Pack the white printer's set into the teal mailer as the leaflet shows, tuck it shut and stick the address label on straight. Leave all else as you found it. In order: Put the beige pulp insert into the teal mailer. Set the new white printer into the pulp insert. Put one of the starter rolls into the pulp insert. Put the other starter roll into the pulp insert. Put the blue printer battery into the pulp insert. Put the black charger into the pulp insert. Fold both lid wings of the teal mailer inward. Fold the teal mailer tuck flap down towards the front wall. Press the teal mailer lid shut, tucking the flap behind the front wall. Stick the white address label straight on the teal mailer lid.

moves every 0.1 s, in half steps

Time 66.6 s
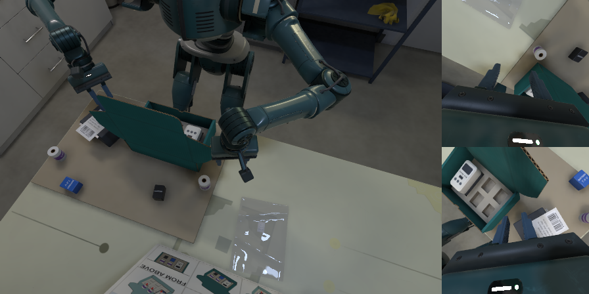C562 R406657370531587461421500439026e349610453 L506655318497599510401498490062e568619353

R409486522499460502500 L488510497517450504500e496484495
R423490520499466502500 L489516502517452506500
R443492515500474500500 L490518505517452506500
R469494508500484500500 L490520505516450508500
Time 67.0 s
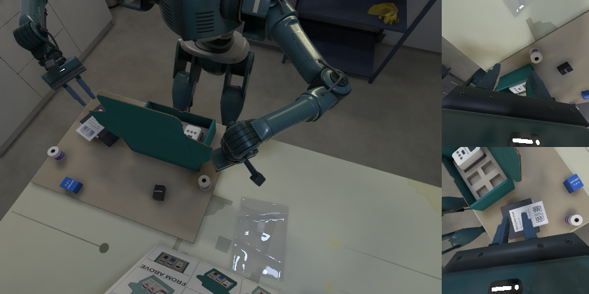C562 R391655373539586468437500422026e348609463 L503659318488597521411498454062e568618352

L490522505515450510500
L488522507513450513500
L488520507512452515500
L488520504511452516500
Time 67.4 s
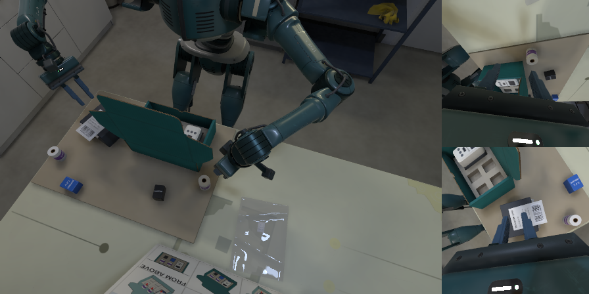C562 R391655373540586469438500422026e348609464 L501664319470593522435497424062e573622356

L486520503507452519500e534522529
R500500500 L486520503506450520500
L489522502506450520500
L488520500506452520500
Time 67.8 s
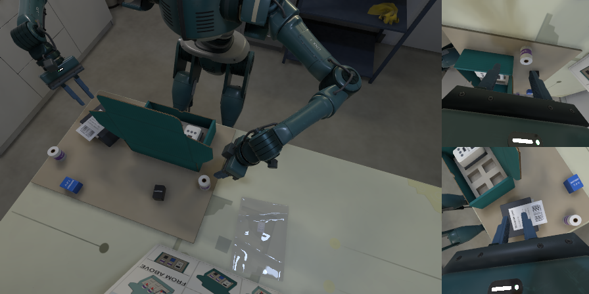C562 R391655373540586469438500422026e348609464 L498668320450586511468494406062e580625362

L488520500504452519500
L488520500504450519500
L491520499504450519500
L491520499504452519500
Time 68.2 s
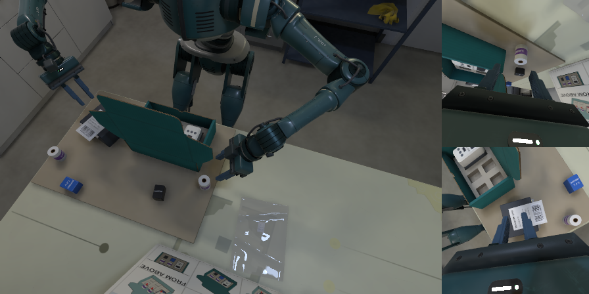C562 R391655373540586469438500422026e348609464 L496672319438578493506495400062e588626369

L491520499504452519500
L494516498505458518500
L497510498503468514500
L498506499502484508500
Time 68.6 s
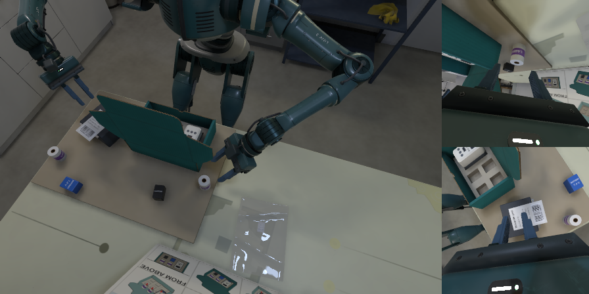C562 R391655373539586469438500422026e348609464 L495675319433571476533500406062e592625374

L498502499
L498500499500500500500
L499500502
hold
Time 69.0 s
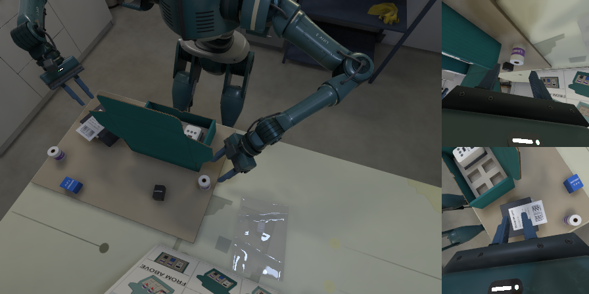C562 R391655373539586469438500422026e348609464 L495676319433570476533500406062e592625374

L498506499
L487528491
L475552487
L469562485
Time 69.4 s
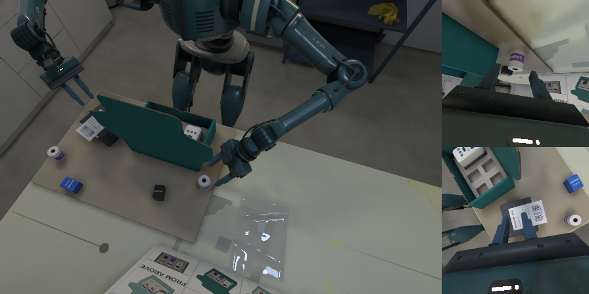C562 R391655373539586469438500422026e348609464 L491683317433570477533500406062e589629373

L469558485
L471546486
L476534489
L484518495
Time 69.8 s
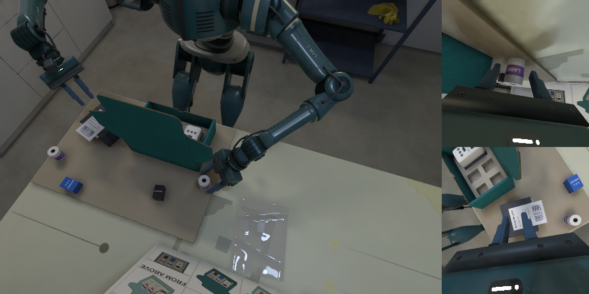C562 R391655373539586469438500422026e348609464 L486692315433570477533500406062e583637369

hold
hold
L500498500500500500464
hold
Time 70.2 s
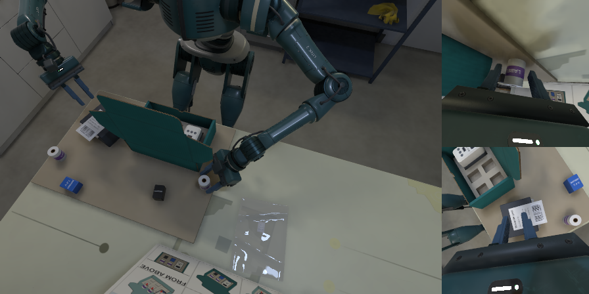C562 R391655373539586469438500422026e348609464 L485693315433571476533500406052e582638369

hold
hold
hold
hold
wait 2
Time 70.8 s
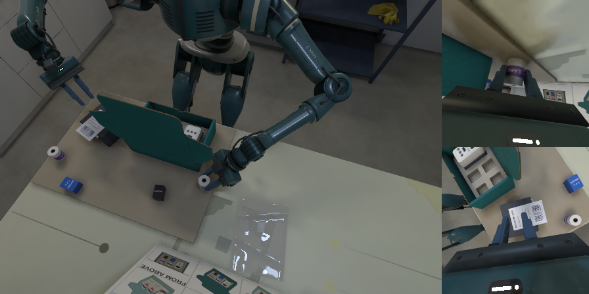C562 R391655373539586469438500422026e348609464 L485693315433571476533500406037e582638369

L500478500
L502454501
L506434502499504497500
L512426508500510493500e514458493
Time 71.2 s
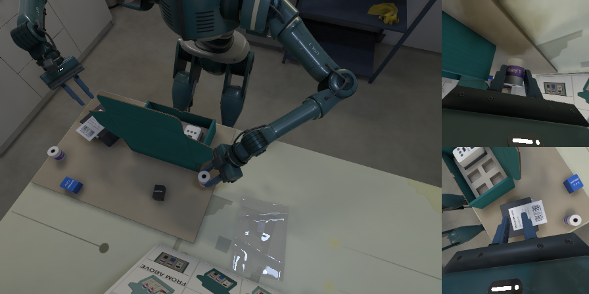C562 R391655373539586469438500422026e348609464 L486684315433571477532500405037e584634369

L522430514498520484500e511456490
L535440520499530476500
L545448526500538471500
L548450529498542470500
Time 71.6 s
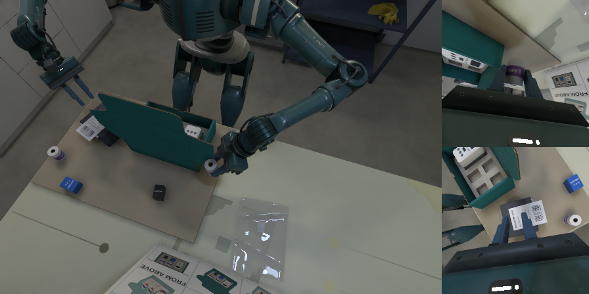C562 R391655373539586469438500422026e348609464 L494669320444582491508495400037e586626367

L550450530499544468500
L548450529499544468500
L542454527497544467500
L533462526495544468500
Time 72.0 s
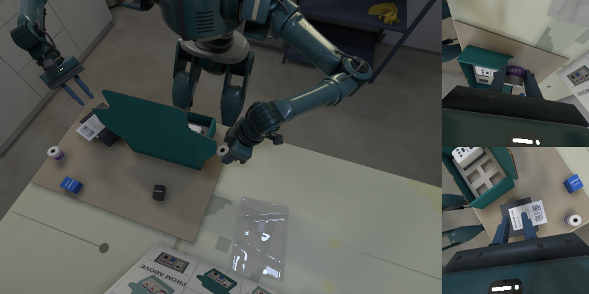C562 R391655373539586469438500422026e348609464 L503658326464593504474494404037e585620365

L519470526492544469500
L508476524489542469500
L493484522487542472500
L479492522484542473500
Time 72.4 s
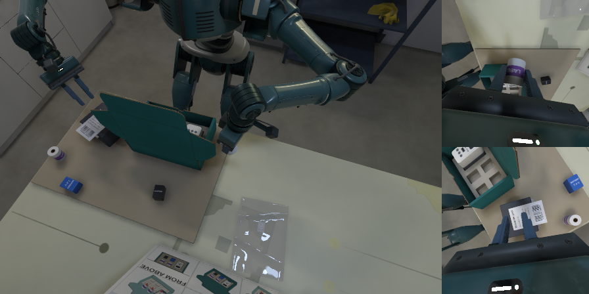C562 R391655373539586469438500422026e348609464 L504654331487599503444495417037e579618359

L464502522481542474500
L454508520479542477500
L445512519477542480500e437484464
L439514520476542482500e436476466
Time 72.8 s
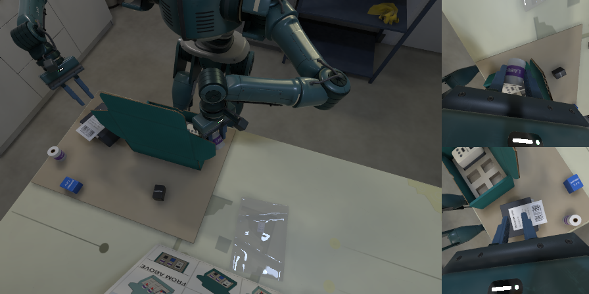C562 R391655373539586469438500422026e348609464 L493656335503599488420495440037e566617351

L437512521475542484500e432472468
L435514520474542485500e432482473
L434514517472542489500e426490478
L433514519472542492500
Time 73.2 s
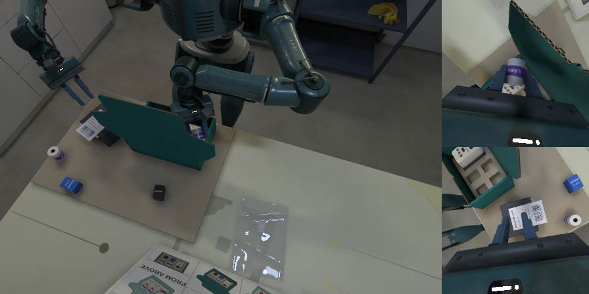C562 R391655373539586469438500422026e348609464 L479659340506594467405495469037e551613345

L431512518471542493500
L430510519470544495500
L429512521469544497500
L428512520469542499500
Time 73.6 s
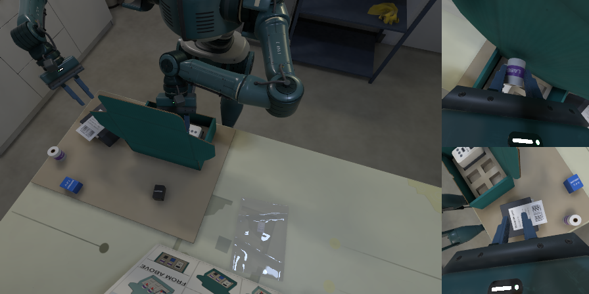C562 R391655373539586469438500422026e348610464 L464662344495584446400496502037e536613343

L430514519471540500500
L436518518474538500500
L450530515482532498500
L465544511489522498500e473514504
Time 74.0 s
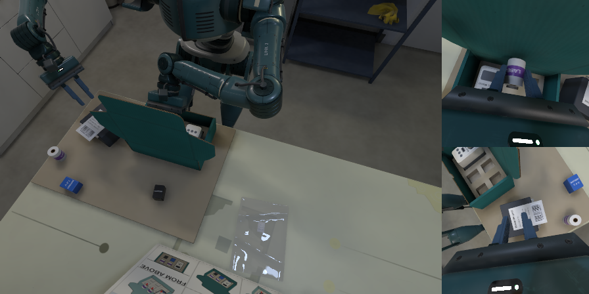C562 R391655373539586469438500422026e348610464 L452666347482574436404499526037e526615344

L480560506498512499500e485522505
L492566502507504497500
L499562502509502497500
L500548500
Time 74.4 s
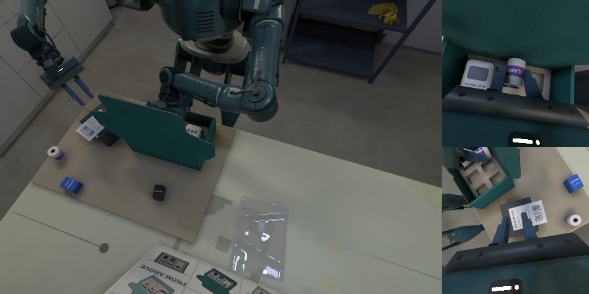C562 R391655373539586469438500422026e348609464 L449679348480576438405500532037e524621345

L500526500503500499500
hold
L502500501
hold
hold
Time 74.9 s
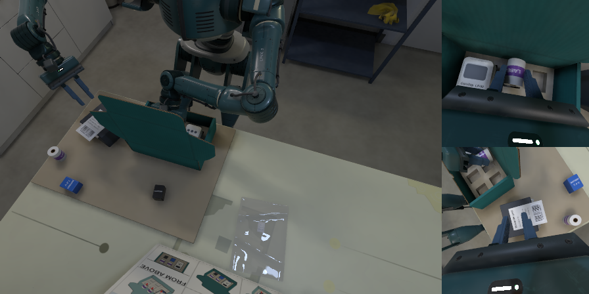C562 R391655373539586469438500422026e348609464 L449683348480577439405500532037e524623345

hold
L500502500502498501500
L501506503503498499500
L500510504503498499500
L500508504
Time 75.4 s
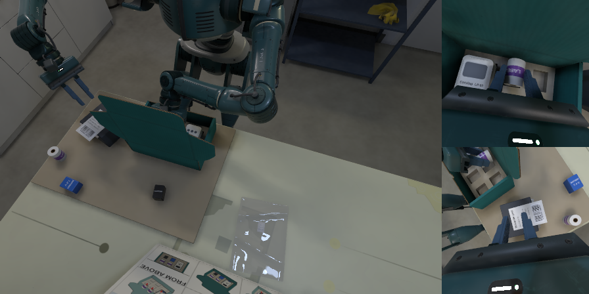C562 R391655373539586469438500422026e348609464 L449684349481578440405500531037e524623345

L501508503
L502506501
L499506497
L499506494
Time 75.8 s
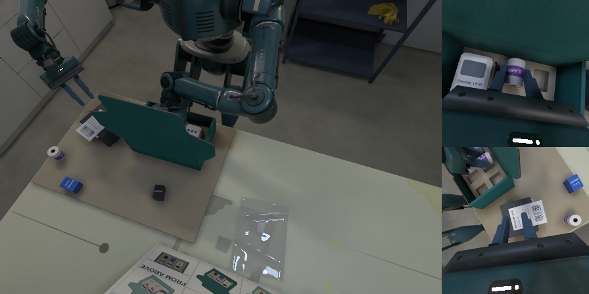C562 R391655373539586469438500422026e348609464 L449685349481578440405500531037e523624345

L499506497
L500506500496500502500
L501508503491500503500
L501510503489500502500
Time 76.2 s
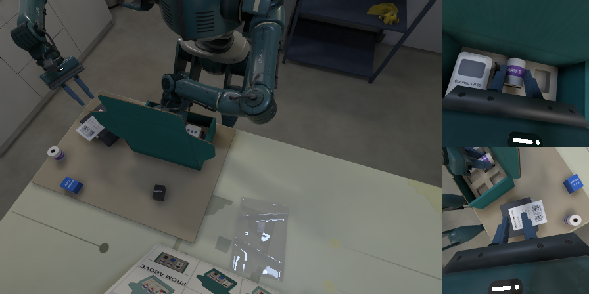C562 R391655373539586469438500422026e348609464 L450687349480576438405499531037e523626346

L501510503491500503500
L501508503493500503510
L501506503496500502500
hold
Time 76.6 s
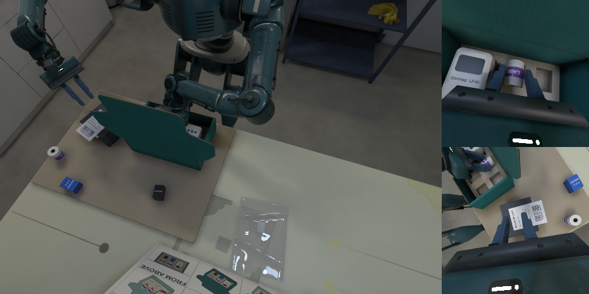C562 R391655373539586469438500422026e348609464 L450689349478572434405499530046e522628346

hold
hold
hold
R494504498506512502536 L500476500
R486508496512526503500 L500448500e501466491
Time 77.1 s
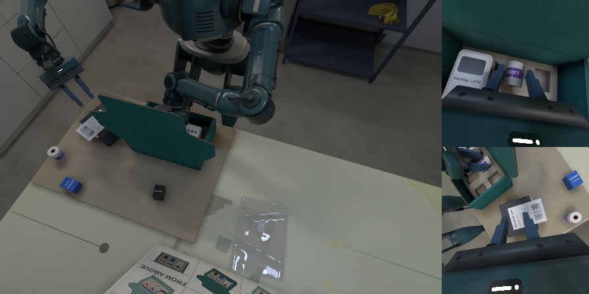C562 R390655373537588469433502426036e348609463 L450685349478572434405499530047e522627346

R483510494517538504500 L500424500
R478512493518546505500 L500410500500500500489
R478514493518548505500 L500402500498502499500
R477514495520548506500 L501400498498504499500
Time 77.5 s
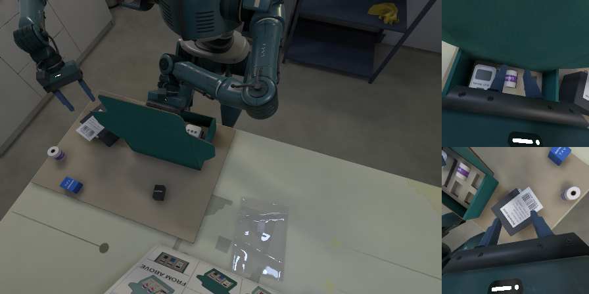C562 R386658372525592471414507449062e348609460 L450668349478572434405499531036e523617344

R477512495520548506500 L500398500498504499500e506438494
R480512494520548506500 L498396499497506501500
R479514496519550503500 L498394499497508501500
R479514496521550501500 L498396499497508501500
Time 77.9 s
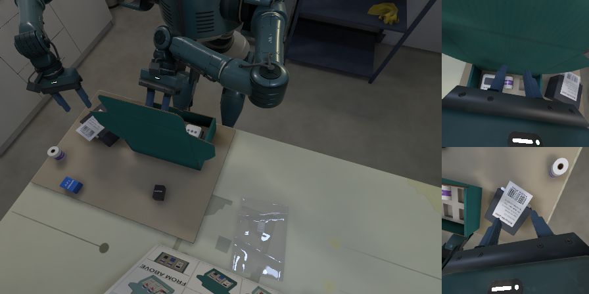C562 R381660371512597478402508484062e349609454 L450645349474571434407499536036e526604343

R479512496519548500500 L498396499497506501500e511436505
R481512497519548500500 L498396499498506499500e517412511
R482512495518548497500 L499396497499508502500e524418515
R483512496519548496500 L505400496499510502500
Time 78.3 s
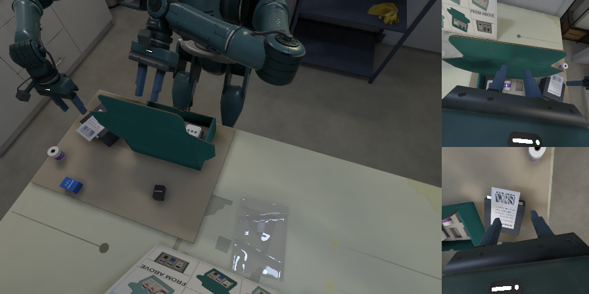C562 R377663370506599489403508522062e350609448 L449622349470569435409499541036e529588345

R483512496519546493500 L514414490496514502500
R484512495517546492500 L522428481495520504500
R484512495515548491500e504496483 L536446471494526506500
R486512496515548488500 L548462462494532506500
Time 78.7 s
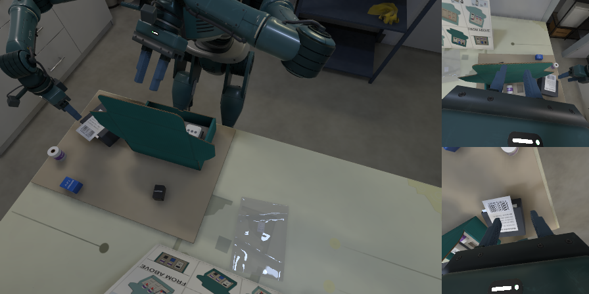C562 R373666369511599501420508560062e351609443 L456605344456566438418499557036e543584347

R487510494513548487500 L560478455493538507500e631558518
R487510494514548485500 L569490449492542509500
R485510493513548484500 L575498446494544510500
R485510493511548483500 L575500446494546510500
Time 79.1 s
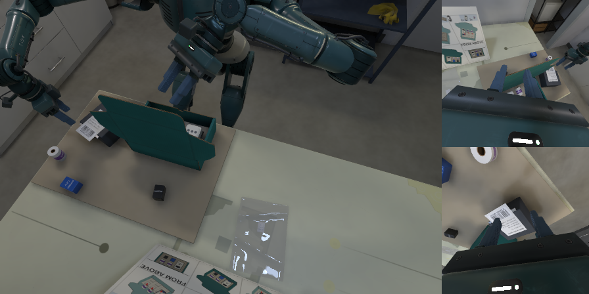C562 R370668367522598505444508582062e351610440 L469603334437560450436497577036e572597354

R487510491509548482500 L569504452491548511500
R488510490506546483500 L560510458491548513500
R486512489505546482500 L548518469494548513500
R483510489505548482500 L537526479494548513500
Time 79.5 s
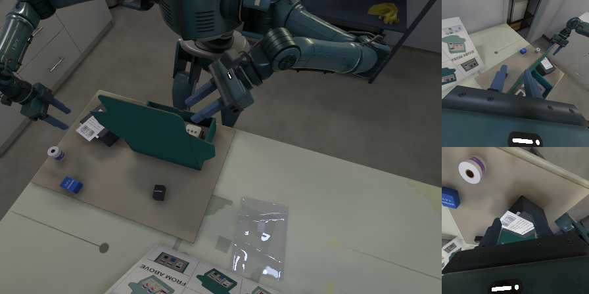C562 R367670365537593499482508598062e351613441 L483606325417550476471498596036e590606368

R483510489502548482500 L522538492496550514500
R484510487500548481500 L511546502497552515500
R484510487497548482500 L502552508497552515500
R484508485495548482500 L498554511499550516500
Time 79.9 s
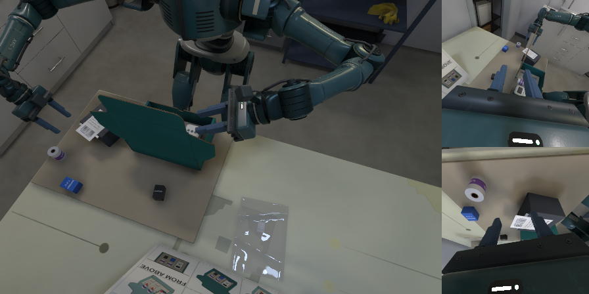C562 R364672362547587483520508598062e351615445 L486616325409540508508498600036e590613369

R483508486495546482500 L500546512500544514500
R481508485493546481500 L501534510500534512500
R481508485490548482500 L500520507498520506500
R481508485489548484500
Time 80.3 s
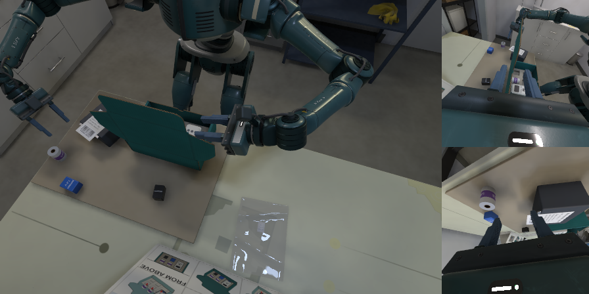C562 R360674359548579461554508584062e350617452 L486623327410534527529500596036e586619365

R479508484486548484500 L500500500
R478506483485548486500
R476506485486548484500
R475506487486548484500
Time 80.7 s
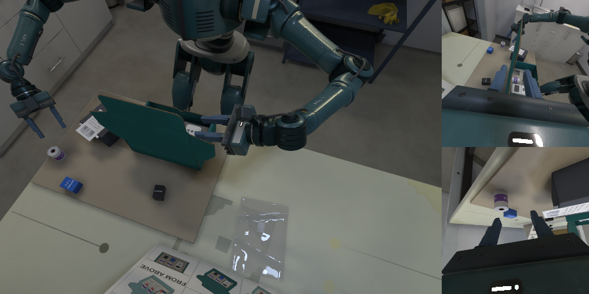C562 R355676355538568438581506558062e349618460 L486623326410534527529500596036e585619365

R475508487485548486500
R477508488485546486500
R480506490487540487500
R484504492490532489500
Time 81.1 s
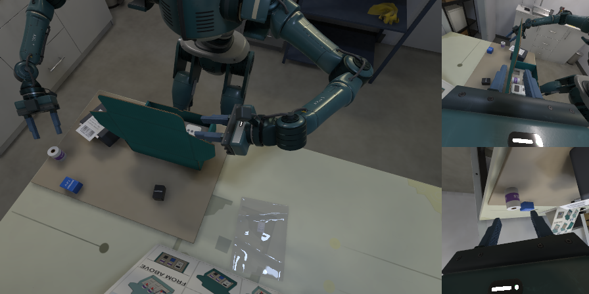C562 R351677352522558422596501528062e349619466 L486623326410534527529500596036e585619365

R491502496
R497502498498504499500
R500500500
hold
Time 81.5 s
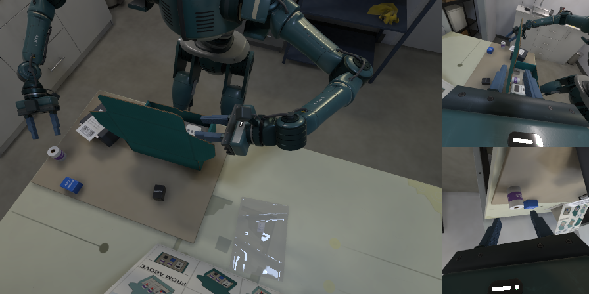C562 R350678352519557420597500524062e349619466 L486623326410534527529500596036e585619365

R501504498
R506528487
R510554478
R510562473
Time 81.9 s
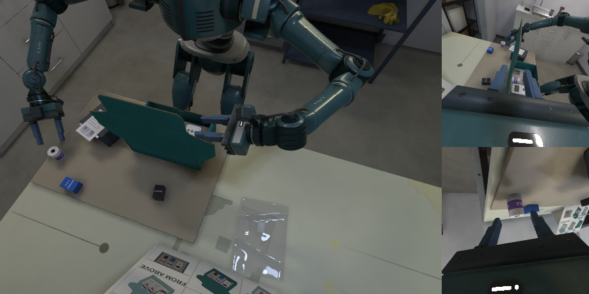C562 R352685349520557420597500524062e350622463 L486623326410534527529500596036e586619365

R511554472
R510540470
R508530472
R505514482
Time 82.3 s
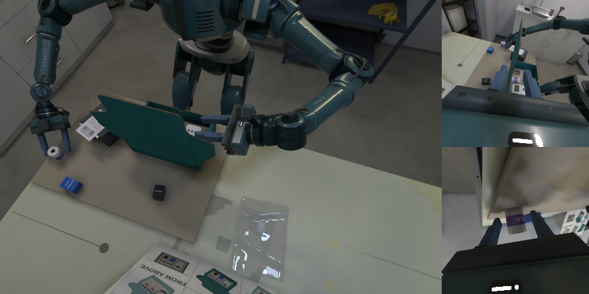C562 R354693343520557420597500524062e352629455 L486623326410534527529500596036e586619365

R502504494
hold
R499500502502502501464
hold
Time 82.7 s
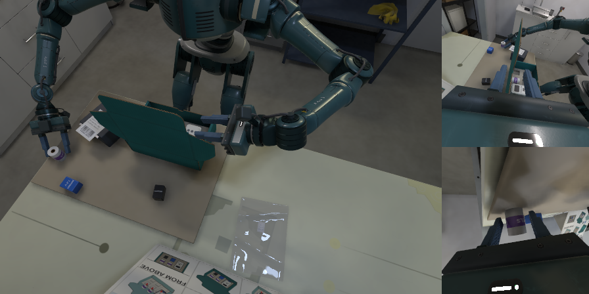C562 R354693343519558420597500523051e352629454 L486623326410534527529500596036e586619365

R500498500500500500500
R500500500
hold
hold
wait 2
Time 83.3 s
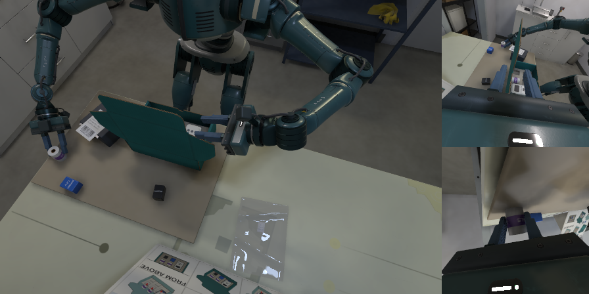C562 R354693343519557420597500523036e352629454 L486623326410534527529500596036e585619365

R500478500
R502452501
R506432502502496501500
R514430504505488503500
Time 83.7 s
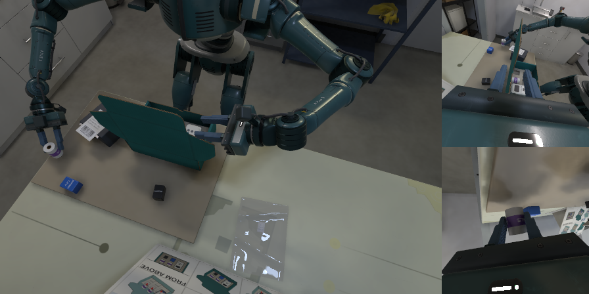C562 R354685343520558421597500524036e350623456 L486623326410534527529500596036e585619365

R528442511512476508500
R545458519517466514500
R553468525521458516500
R554472527522454517500
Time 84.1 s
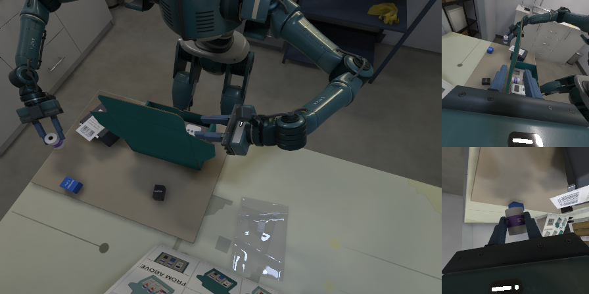C562 R362675347531569434588505547036e349616456 L486623326410534527529500596036e585619365

R555474529524452518500
R555476529524452518500e501474472
R555474529523454520500
R553472529521454519500
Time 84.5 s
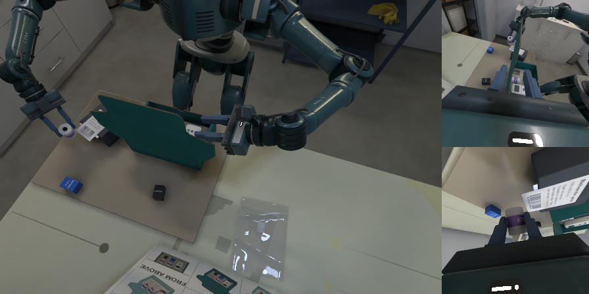C562 R374669354538583460566506575036e349611451 L486623326410534527529500596036e585619365

R551474528520454520500
R549474527516452522500
R549472527513454525500
R549472527510454525500
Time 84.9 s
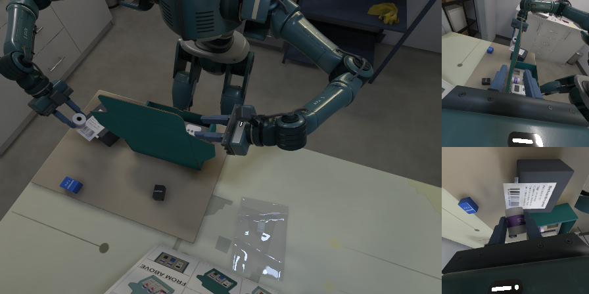C562 R384663360533593484535504594036e351606443 L486623326410534527529500596036e585619365

R548472526509454527500
R547474523506454528500
R546476518503454528500
R545482515499454528500e516470465
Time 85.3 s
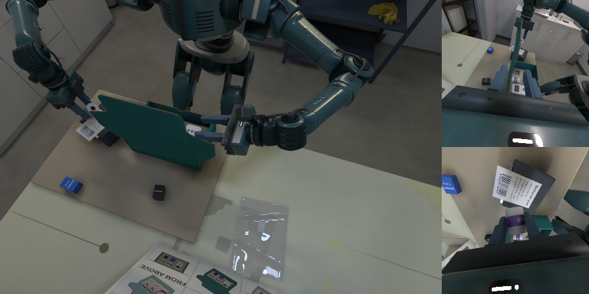C562 R394657365515599496500504600036e353601436 L486623326410534527529500596036e585619365

R547488509494454527500
R548494503493454526500
R551500495489454524500
R554506490485456524500
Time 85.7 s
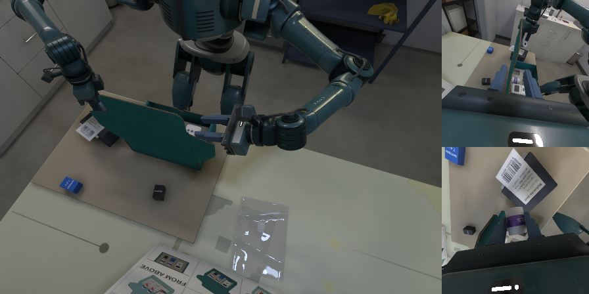C562 R404656366497600493465506593036e357597428 L486623326410534527529500596036e585619365

R555512485482456524500
R554516483480454523500
R555516481480454523500
R556516479479454522500
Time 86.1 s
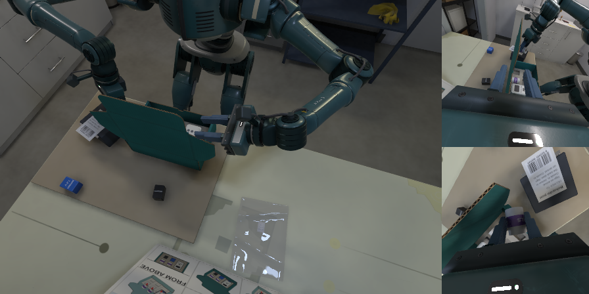C562 R416659362485596475434509574036e362596419 L486623326410534527529500596036e585619365

R556516479480454520500e534498458
R558516480480454520500e536496459
R555518481479456522500e536500459 Le501494498
R551522483480460520500e534508462
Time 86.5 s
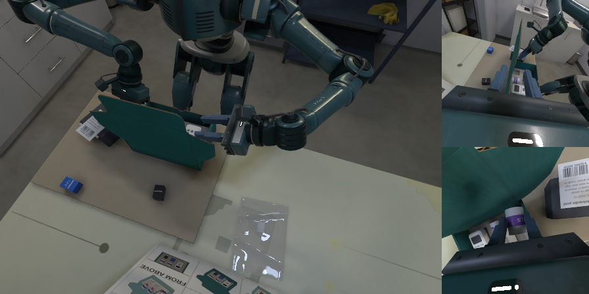C562 R428663358482587455411505546036e370595410 L486623326410534527529500596036e586619365

R540534486484470518500e533518464 L500500500
R528546490485478512500e525524473
R515560495487488509500
R507566500490494505500
